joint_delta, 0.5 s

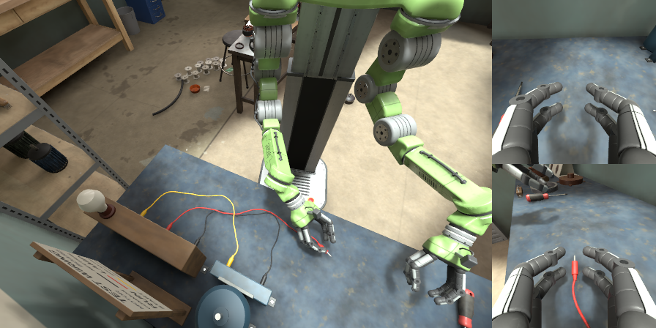R joints -14 -26 66 59 58 -63 59, 571 66 850, 53 68 -51, 79 -61 0, 25, tips 18 -20 147, 18 21 147, -18 21 147, -18 -21 147. L joints 26 -14 74 46 63 -80 64, 658 309 909, 76 -29 -58, -36 -93 0, 35, tips 18 26 147, 18 -26 147, -18 -26 146, -18 26 146. Torso joints 632. Base. Camera 793 -118 1594, -53 -14 -84, -20 98 -3

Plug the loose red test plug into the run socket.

R498515462485509540455496t500501500i500498500m500498500r500502500 L500500500500500500500501t500500500i500500500m500500500r500500500 B500500500
